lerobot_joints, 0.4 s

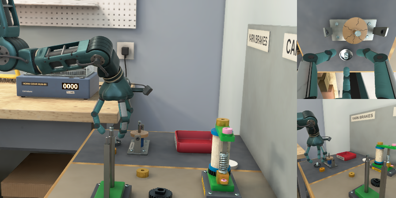R joints 33 6 96 37 -85 114, 417 -142 47, 1 0 -100, -82 -58 0, 61, tips 0 -39 152, 33 19 152, -34 20 152. Torso joints 811. Camera 105 -1197 365, 36 91 -20, 93 -36 3
{"j1.pos": 33.1, "j2.pos": 5.7, "j3.pos": 95.9, "j4.pos": 36.9, "j5.pos": -85.2, "j6.pos": 113.8, "grip.pos": 42, "thumb_x.pos": 0.0, "thumb_y.pos": -39.4, "thumb_z.pos": 152.3, "index_x.pos": 33.3, "index_y.pos": 19.2, "index_z.pos": 152.3, "middle_x.pos": -34.0, "middle_y.pos": 19.6, "middle_z.pos": 152.1, "t1.pos": 811.0}

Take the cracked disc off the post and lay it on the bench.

{"j1.pos": 33.7, "j2.pos": 15.4, "j3.pos": 95.7, "j4.pos": 36.8, "j5.pos": -93.5, "j6.pos": 119.3, "grip.pos": 41, "thumb_x.pos": 0.0, "thumb_y.pos": -39.3, "thumb_z.pos": 152.3, "index_x.pos": 33.6, "index_y.pos": 19.7, "index_z.pos": 152.3, "middle_x.pos": -34.0, "middle_y.pos": 19.4, "middle_z.pos": 152.2, "t1.pos": 811.0}
